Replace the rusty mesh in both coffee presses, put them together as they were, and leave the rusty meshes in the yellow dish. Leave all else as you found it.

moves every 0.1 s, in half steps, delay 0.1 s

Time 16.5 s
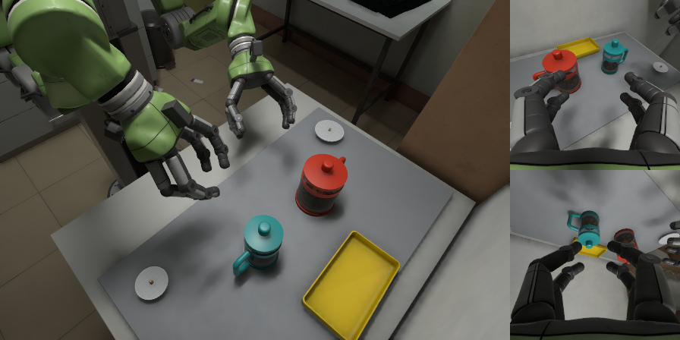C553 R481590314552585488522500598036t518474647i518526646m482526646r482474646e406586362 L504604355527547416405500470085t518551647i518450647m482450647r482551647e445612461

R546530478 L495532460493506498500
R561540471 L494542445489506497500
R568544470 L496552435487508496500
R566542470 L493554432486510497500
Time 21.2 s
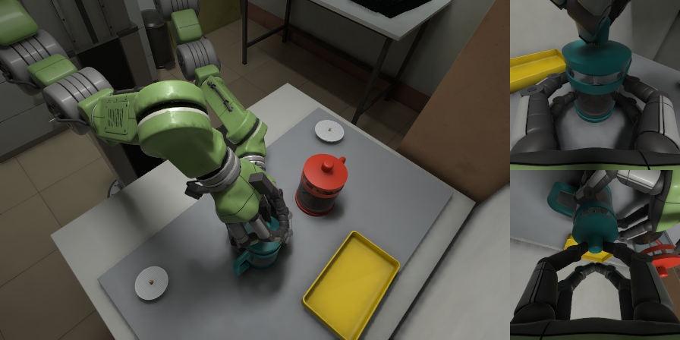C553 R507610303552585488522500598015t518486645i518516646m482504645r482495645e420589355 L504633304513524404401500486062t518539646i518462647m482461646r482540646e459619433

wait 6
R499486501
R497476503
R499466504
R499462504
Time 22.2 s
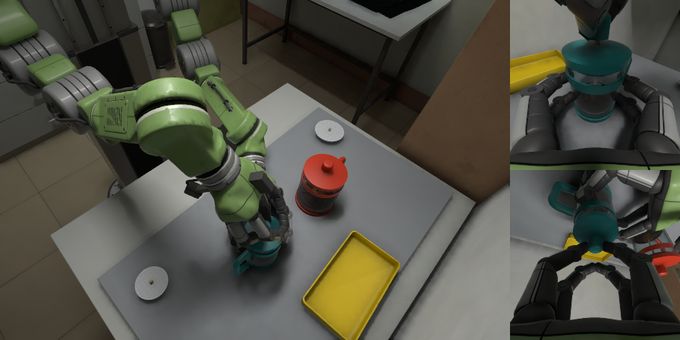C553 R507608302552585489522500598015t519486645i518516646m482504645r482496645e421588354 L504633304514524404401500486062t518539646i518462646m482461646r482540646e459619433

R497452503
R497446503
R497448503
R497448503
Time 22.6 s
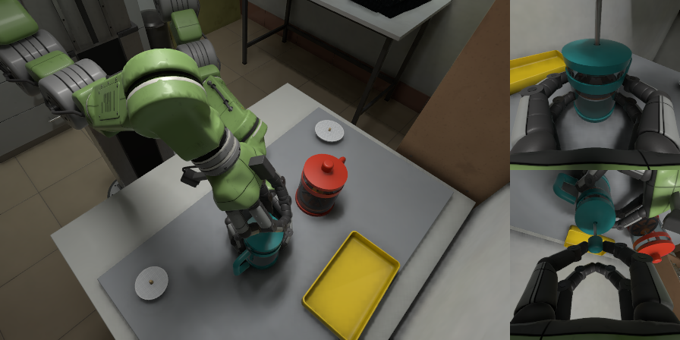C553 R507599303552585488522500598015t519486645i518516646m482504645r482496645e422582353 L504633304514524404401500486062t518539646i518462646m482461646r482540646e459619433

R497448503
R499450501
R497456503
R497466503500500503500
